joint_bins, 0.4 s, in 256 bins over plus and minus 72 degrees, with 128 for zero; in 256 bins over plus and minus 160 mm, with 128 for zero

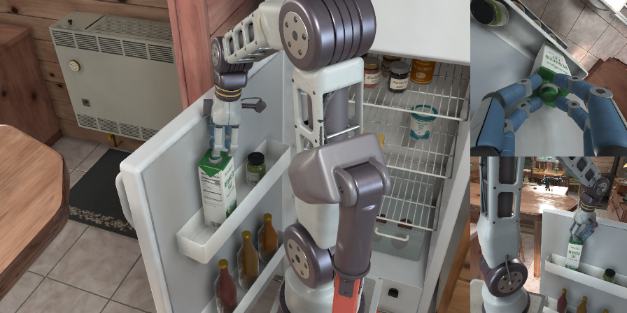R joints 42 0 125 11 52 -169, 583 -227 1105, 14 8 -99, -51 86 -1, 14, tips 18 -16 146, 18 14 145, -18 16 146, -18 -17 146. Torso joints 436. Base. Camera 150 640 1852, 33 -71 -62, -92 -38 -6

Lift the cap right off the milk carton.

123 122 133 122 121 187 65 128 126 128 128 130 128 128 131 128 128 126 128 128 128 128 128
